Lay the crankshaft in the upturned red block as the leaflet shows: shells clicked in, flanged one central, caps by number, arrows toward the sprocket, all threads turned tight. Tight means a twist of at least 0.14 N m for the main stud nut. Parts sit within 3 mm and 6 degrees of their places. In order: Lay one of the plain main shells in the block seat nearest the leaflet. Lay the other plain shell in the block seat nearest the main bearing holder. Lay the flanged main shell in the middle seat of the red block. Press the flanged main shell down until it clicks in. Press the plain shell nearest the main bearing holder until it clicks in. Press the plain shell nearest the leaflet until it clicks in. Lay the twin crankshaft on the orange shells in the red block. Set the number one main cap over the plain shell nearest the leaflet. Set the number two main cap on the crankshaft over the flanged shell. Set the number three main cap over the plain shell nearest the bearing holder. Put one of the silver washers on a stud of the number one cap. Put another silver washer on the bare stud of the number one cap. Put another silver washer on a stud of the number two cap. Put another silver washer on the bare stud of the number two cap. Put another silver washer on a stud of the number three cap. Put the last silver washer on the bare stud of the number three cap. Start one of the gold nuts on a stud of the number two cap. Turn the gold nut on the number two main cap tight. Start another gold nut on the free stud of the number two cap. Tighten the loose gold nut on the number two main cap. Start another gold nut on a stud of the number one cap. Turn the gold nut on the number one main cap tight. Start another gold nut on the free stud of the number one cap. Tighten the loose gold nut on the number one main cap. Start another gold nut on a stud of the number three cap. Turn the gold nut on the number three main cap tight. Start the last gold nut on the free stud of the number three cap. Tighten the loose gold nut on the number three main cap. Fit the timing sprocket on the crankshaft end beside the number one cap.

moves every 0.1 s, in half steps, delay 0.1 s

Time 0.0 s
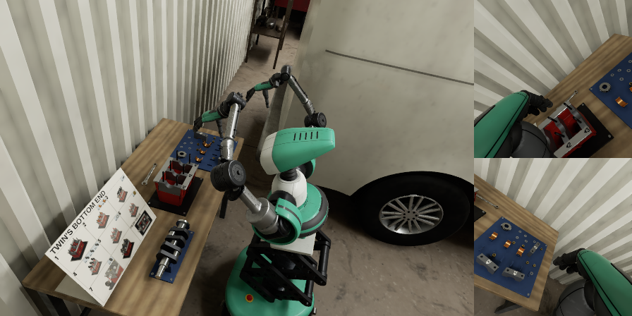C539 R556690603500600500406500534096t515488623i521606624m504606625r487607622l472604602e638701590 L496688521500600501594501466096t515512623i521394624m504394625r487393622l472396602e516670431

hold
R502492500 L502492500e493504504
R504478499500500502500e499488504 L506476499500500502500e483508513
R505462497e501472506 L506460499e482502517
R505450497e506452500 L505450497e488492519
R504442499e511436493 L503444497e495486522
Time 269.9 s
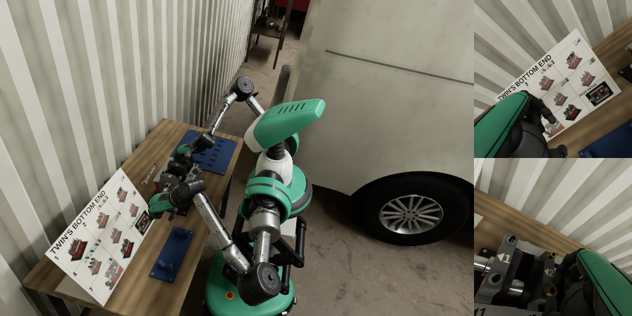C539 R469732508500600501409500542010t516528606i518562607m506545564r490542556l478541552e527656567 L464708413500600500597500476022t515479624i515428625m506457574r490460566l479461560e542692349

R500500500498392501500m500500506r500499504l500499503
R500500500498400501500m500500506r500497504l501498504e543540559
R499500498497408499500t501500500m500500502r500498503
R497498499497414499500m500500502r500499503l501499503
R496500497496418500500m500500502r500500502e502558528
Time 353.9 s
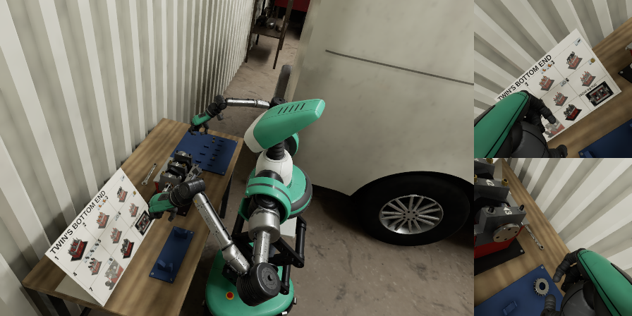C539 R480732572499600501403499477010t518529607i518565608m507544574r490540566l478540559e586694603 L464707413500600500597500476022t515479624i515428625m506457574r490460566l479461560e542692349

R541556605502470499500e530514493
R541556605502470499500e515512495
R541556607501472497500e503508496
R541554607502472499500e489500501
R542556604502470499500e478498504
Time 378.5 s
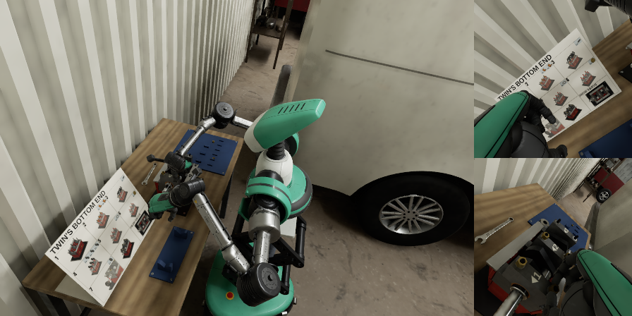C539 R465734488500600500507500600004t517533607i518559608m506545563r490542556l478542551e507673533 L464708412500600500597500476022t515479624i515428625m506457574r490460566l479461560e542692349

R500494504500410500500t500497499e525446548
R502494504500392500500
R501494502500384500500t500499499e531472585
R498496501499382498500
R498498501499382498500t500501500i500501500m500499505r500500503l500500503e539504601
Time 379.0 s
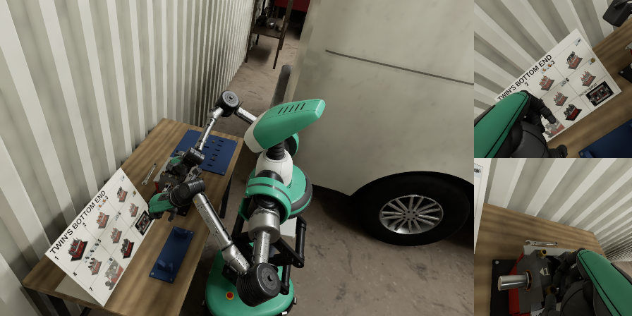C539 R465732488500600501437499578009t518529606i518562607m506545563r490542556l478542551e512665548 L464707412500600500597500476022t515479624i515428625m506457574r490460566l479461560e542692350

R498500501500384500500i500501501m500499506r500499504l500499503
R497500499498386501500t500501501m500500506r500498507l501498506e543526590
R499500498497390499500m500500506l500499504e540528576
R500500500497400499500m500499505r500499505l500500503e530528554
R497498499497410499500m500499504r500500502l500500502
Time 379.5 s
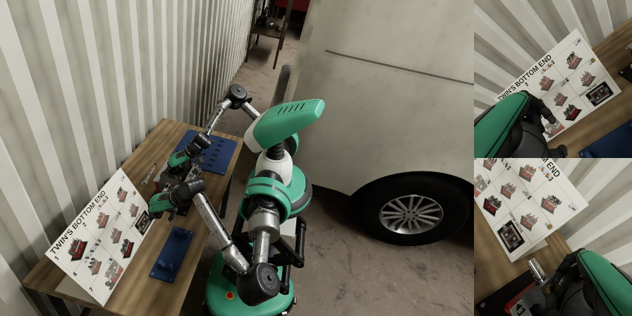C539 R464732489499600502402500480008t518530606i518563608m506544569r490540562l479540556e523669572 L464708413500600500597500476022t515479624i515428625m506457574r490460566l479461560e542692350

R497498499497414499500m500500502r500500502
R497500499497416499500e494542512
R496500500497416499500l500499501
R496500497499410498500
R498502496499402498500e457554461
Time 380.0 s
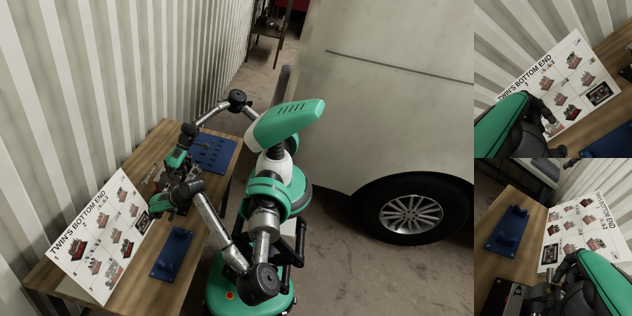C539 R464732488498600501458501409008t518530606i518563608m506544574r490540566l478540559e523680578 L464708413500600500597500476022t515479624i515428625m506457574r490460566l479461560e542692350

R501502497499394498500
R503504496499386498500e448532423
R503508496501382497500
R503506496502382499500
R503504496501404497500e466500405
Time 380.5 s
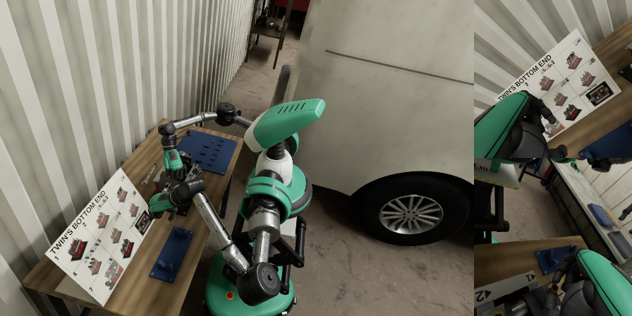C539 R464733488499600500555500416008t518530606i518563608m506544574r490540566l478539559e510691560 L464707413500600500597500476022t515479624i515428625m506457574r490460566l479461560e542692349

R502502499502452499500
R501500502503486501500
hold
R500500500502500499500
hold
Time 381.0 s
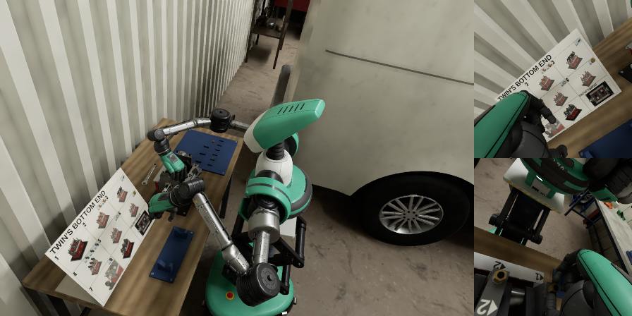C539 R465734488499600499585500448008t518530606i518563608m506544574r490540566l478539559e506691548 L464707413500600500597500476022t515479624i515428625m506457574r490460566l479461560e542692350

hold
R502500499500502500500t500505500i500495500
R504500498500506500500
R502500499500510500500i501495500
R502500499500516500500t500498500i501495500
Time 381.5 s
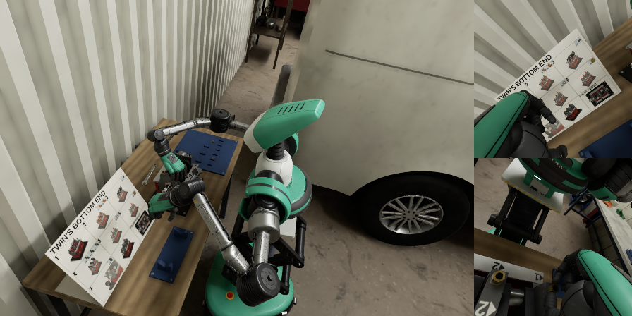C539 R465734487500600500584500446004t518533607i518560608m506544574r490540566l478539559e506691548 L464708413500600500597500476022t515479624i515428625m506457574r490460566l479461560e542692350

R502500499500536500500t500498499i500499499
R500500500498560501500t501505496i501494496m500500499r500500499l501500499e518500558
R497500504498586501500t502514493i502490493m500500497r500500497l501501497
R497498504498606501500t503518491i503486491e546488593
R500498504498614501500t502515492m500500497r500500497
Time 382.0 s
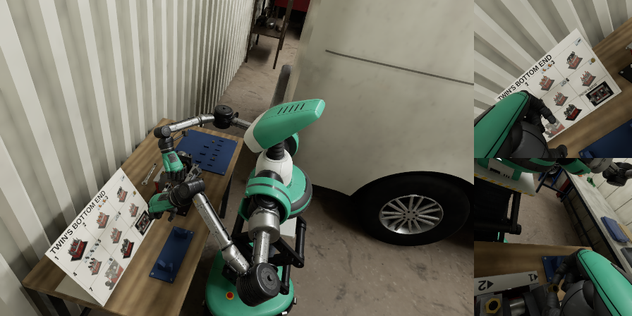C539 R464734487499600500552501415002t517534605i519557607m506544573r490540565l479539558e510691561 L464708412500600500597500476022t515479624i515428625m506457574r490460566l479461560e542692349

R502498504498612501500t502516492i502485492m500500497r500500497l500500498e555458574
R501496502499602503500i503485492m500500497l500500498e547438548
R503496501499592503500m500500497r500500497l500501498e539426526
R503498501498586501500m500500497r500500497l500501498
R503498501498582501500
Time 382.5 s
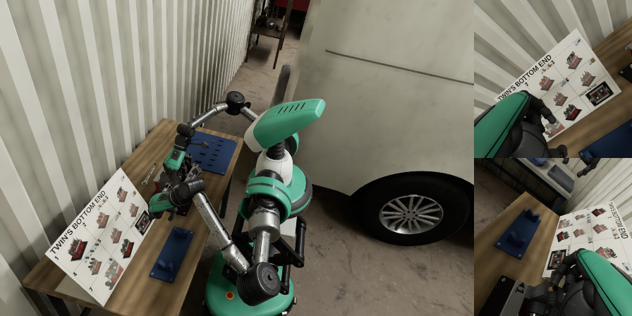C539 R464734488499600501457500410000t516535606i519556607m506544568r490540560l479540554e523678577 L464707413500600500597500476022t515479624i515428625m506457574r490460566l479461560e542692349

R503498501501580502500t504516491m500500497r500501498l500501498
R504500500503584501500e492476477
R504500500501596502500e472508469
R504498500501608502500m500501498r500501499l500500499
R504498498501616502500
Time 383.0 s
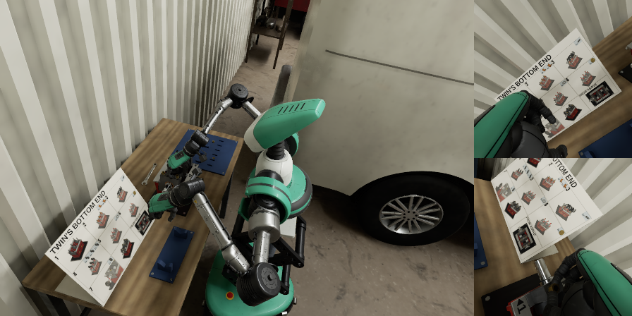C539 R464734488500600500408500460000t517535606i519556607m507544564r490541558l478542552e523669573 L464708413500600500597500476022t515479624i515428625m506457574r490460566l479461560e542692349

R504498498504618503500e453480401
R504498498503618501500r499501499e456488393
R503498496504618500500e465488388
R503498496504618500500
R503498496503618501500
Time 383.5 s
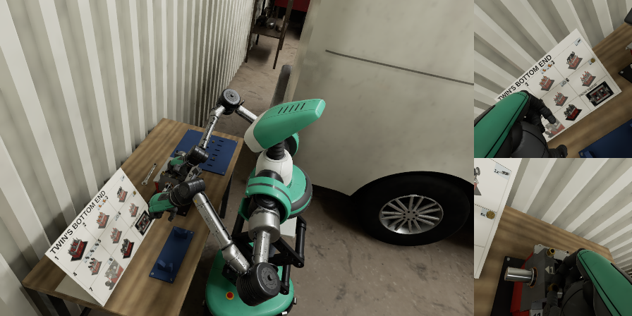C539 R465734488500600499429500570001t517535606i519556608m507545563r490542556l478542551e512665548 L464707413499600500597500476022t515479624i515428625m506457574r490460566l479461560e542692349

R502498495500618500500e469554430
R502498495502606499500e481540441
R503498496502564499500
R501498497502522499500
hold
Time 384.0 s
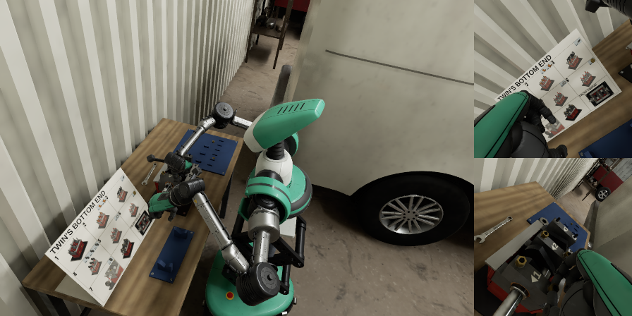C539 R466734488500600500514500599001t517535606i519556608m507545563r490542556l478542551e507674532 L464707413500600500597500476022t515479624i515428625m506457574r490460566l479461560e542692350

hold
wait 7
Rt502511494i502489494
R500498500500496500500t501503498i501496498
R498496501500492500500t500499500i500501500
R498496501500482500500t500499500i500501500
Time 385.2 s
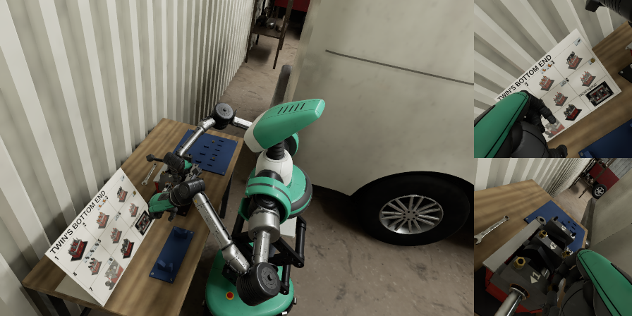C539 R466734488500600500515499599001t518535606i518557608m507545563r490542556l478542551e507674532 L464707413500600500597500476022t515479624i515428625m506457574r490460566l479461560e542692349

R498496501500452500500t500498500i500501500e501500530
R498494501500422500500t500497500i500501499e513472541
R499494503500400500500t500496500i500503499e526446556
R499490503500388500500t500498500
R501496502499384498500i500503500m500499502r500499502l500500501e533474588
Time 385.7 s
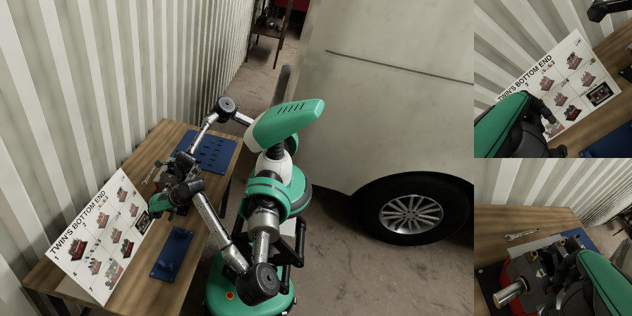C539 R465733488500600500460500592007t518531606i518560608m507545563r490542556l478542551e509667540 L463707413500600500597500476022t515479624i515428625m506457574r490460566l479461560e542692349

R499498503499384498500t500501500m500499506r500500504l501498503
R499500503500384500500r500499503l501498505e538508599
R498500501500384500500m500500506r500499506l500499503
R497500499499386498500m500500506l500500502e541532591
R497500499497388499500r500499505l500500502e538528571
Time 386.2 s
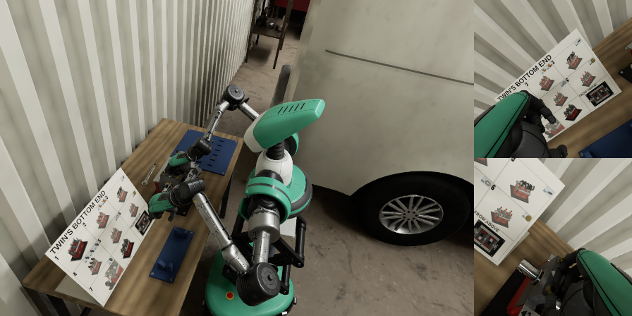C539 R464732488500600502400500506008t518530606i518563608m506544569r490541561l478540555e519667565 L464707413500600500597500476022t515479624i515428625m506457574r490460566l479461560e542692349

R498500501497398499500m500500503r500500502
R496498502497410499500r500500502e516532534
R497502499497416499500l501500502e503534521
R496500497497418499500
R497500499497416499500
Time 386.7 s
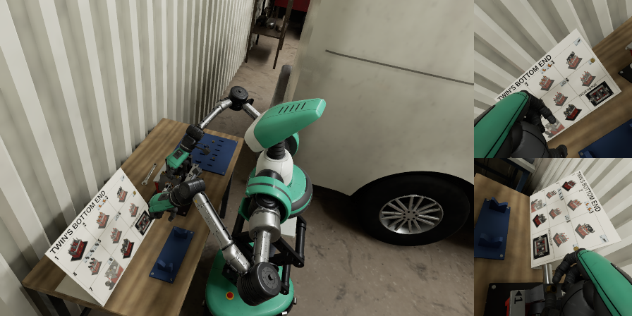C539 R464732488499600502436501423008t518531606i518563608m507544574r490540566l478540558e525674577 L464707413500600500597500476022t515479624i515428625m506457574r490460566l479461560e542692349

R497502499499408498500l500500501
R499502498499398498500e454552455
R501502497501390497500
R503504496501386497500e443526412
R503504496501382497500
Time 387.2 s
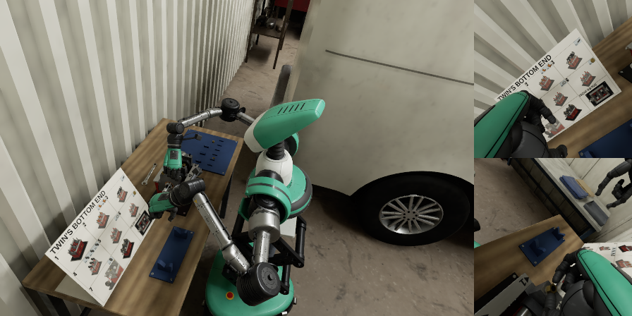C539 R464733488498600501521501402008t518531606i518563608m507544574r490540566l478540559e515689569 L464708413500600500597500476022t515479624i515428625m506457574r490460566l479461560e542692350

R504506498501382497500e453506387
R504506498501400497500
R504502498502446499500
hold
hold
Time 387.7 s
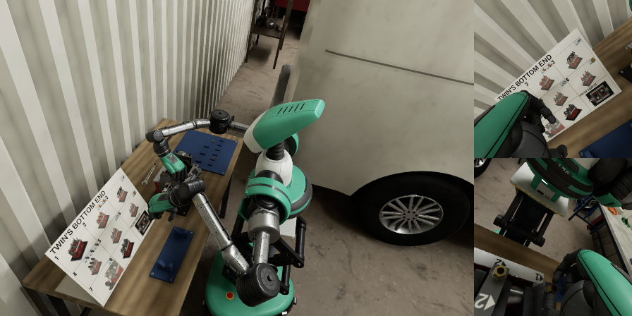C539 R465734487500600498589500455008t518531606i518563608m507544574r490540566l478540559e505691546 L464708412500600500597500476022t515479624i515428625m506457574r490460566l479461560e541692350

R501500502502500499500
hold
hold
Rt500505500i500496500
R498500501500504500500i500495500
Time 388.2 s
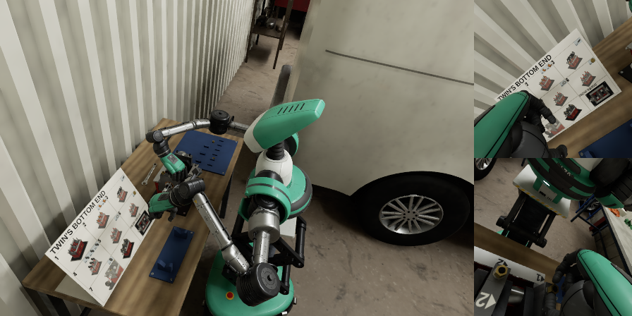C539 R465734487500600499590500456008t518531606i518563608m507544574r490540566l478540559e505691546 L464708413500600500597500476022t515479624i515428625m506457574r490460566l479461560e542692350

R498500501500508500500i500495500
R500500500500518500500t500498500i501495500
R500500500500548500500t500501498i501497498e513498547
R498500501501578502500t501508495i502492495m500500498r500500498l501500498
R497500504499600503500t502515492i502488492m500500497r500500497e540496598
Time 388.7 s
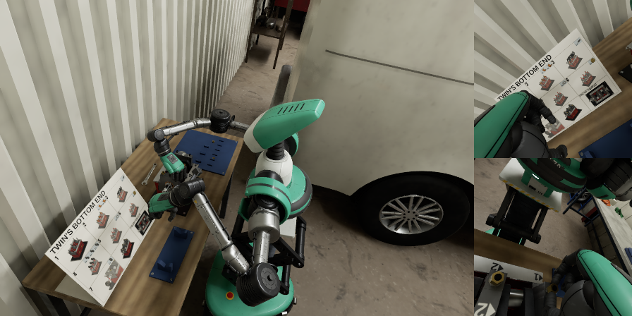C539 R465734487500600500580500440003t518532606i519558608m507544574r490540566l478540559e506691550 L464708412500600500597500476022t515479624i515428625m506457574r490460566l479461560e542692350

R499498503498612501500t502515492i502487492m500500497l501500497
R499496503498618501500t502516492i502486492m500500497r500500497e554474592
R499496503498616501500m500500497r500500497l501500498
R501496502496604502500m500500497l500500498e548440550
R501496502497592504500i503486492m500500497r500500497l500500498
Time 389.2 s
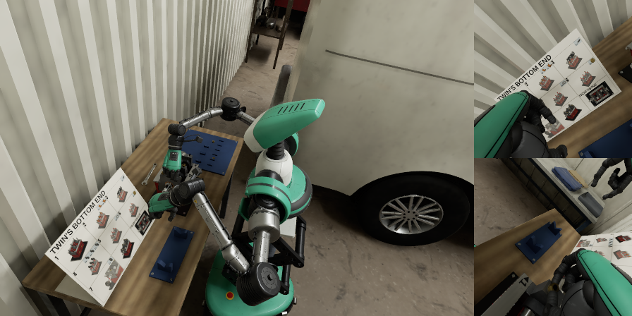C539 R464734488500600502490502401000t517535605i519557607m507544569r490540562l479540556e519686574 L464708413500600500597500476022t515479624i515428625m506457574r490460566l479461560e542692350

R501496502499584503500e529424504
R500498500498582501500m500500497r500501497l500501498
R502498499498582501500
R502498499500586500500e490482478
R502498499502598499500m500501498r500501498l500501498e468514471
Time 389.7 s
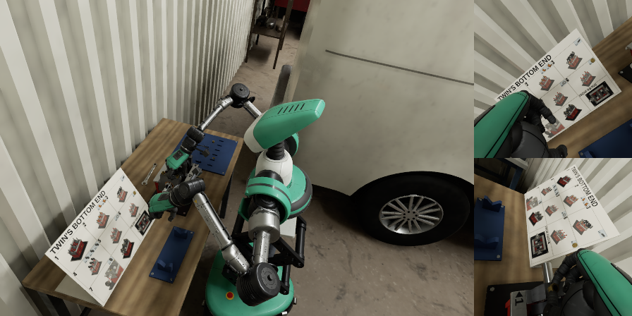C539 R464734488499600500421499439000t517535606i519557607m507544565r490541558l478541553e526667575 L464707413500600500597500476022t515479624i515428625m506457574r490460566l479461560e542692350

R502498499500610500500
R502498499501616502500
R502498499503618501500t504516491r500502499e455478400
R501498497502618499500
R501498497502618499500e466492395
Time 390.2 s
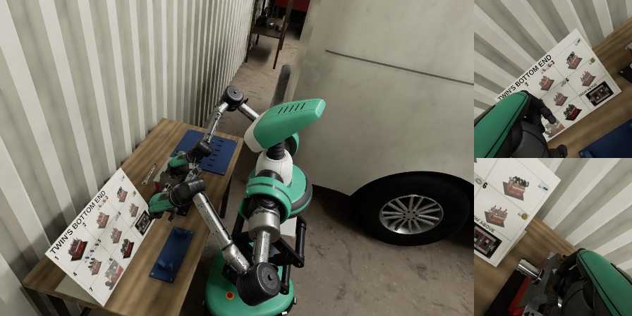C539 R465734488499600499406499534001t516535606i519557607m507545563r490542556l478542551e516666559 L464707413500600500597500476022t515479624i515428625m506457574r490460566l479461560e542692350

R501498497502620499500
R501496497502620499500
R501496497501618497500e469556430
R501498497500604496500e480540443
R501498497500560496500
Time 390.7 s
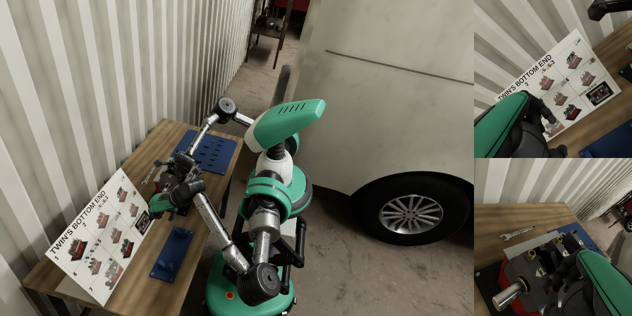C539 R465734488498600500489500599001t516535606i518557608m507545563r490543556l478542551e507672536 L464708412499600500597500476022t515479624i515428625m506457574r490460566l479461560e542692350

R502496499501520497500
hold
hold
hold
R500496500499498498500t504514492i503487492
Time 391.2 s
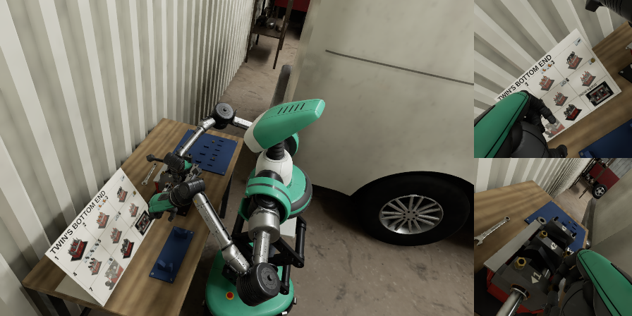C539 R465734488499600501515499599000t516535606i518557608m507545563r490543556l478542551e507674531 L464708413500600500597500476022t515479624i515428625m506457574r490460566l479461560e542692350

R498496501499496498500t502507497i501494497
R498496501499492498500t500499500i500499500
R499496503499482498500t500499500i500501500e499500512
R499494503498452496500t500498500i500502500e501504530 Le498500501
R499492503501422497500t501498499i500503499e513472542
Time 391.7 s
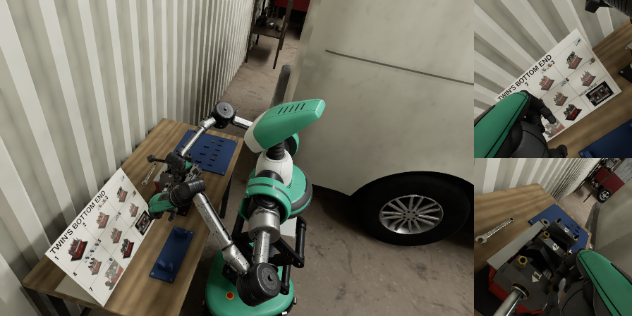C539 R465734488499600500508500600002t516534607i518557608m507545563r490543556l478542551e507673533 L464708412500600500597500476022t515479624i515428625m506457574r490460566l479461560e542692350

R497490504502400499500t500496501i499503499e527444552
R501494502501388497500t500496500e530454568
R501496502499384498500i500502500
R499498503499384498500t501500499i500502500m500499503r500498502l500499502e535492598
R498500501499382498500t501502500m500499507r500499504l500499503
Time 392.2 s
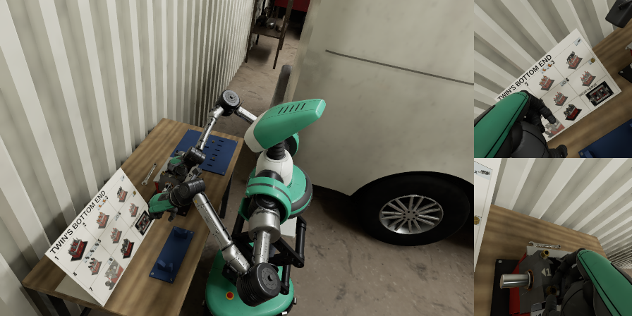C539 R465732488500600501432499574009t516529607i518561608m507545563r490543556l478542551e513665549 L464707412500600500597500476022t515479624i515428625m506457574r490460566l479461560e542692349

R500500500500382500500m500498507r500497505l501497504e542520599
R500500500498388501500m500500506r500499506l501499505
R499500498497392499500m500500505
R499500498497400499500r500500504l500500503e527536552
R497500499497408499500
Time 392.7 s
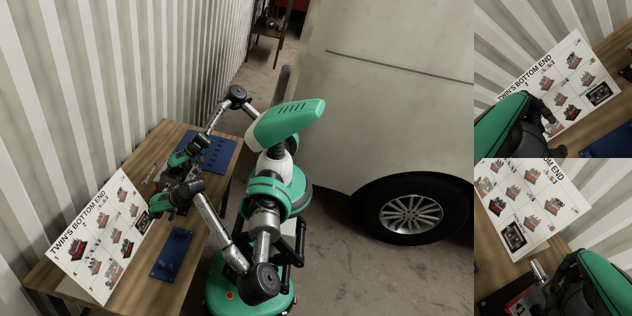C539 R464732488499600502406500465008t517531607i518563608m507543572r490540563l479539557e523671573 L464707413500600500597500476022t515479624i515428625m506457574r490460566l479461560e542692349

R497500499497412499500r500500502l500500502
R497498499499414498500
R499500498499414498500
R501502497498408496500
R501502497498400496500
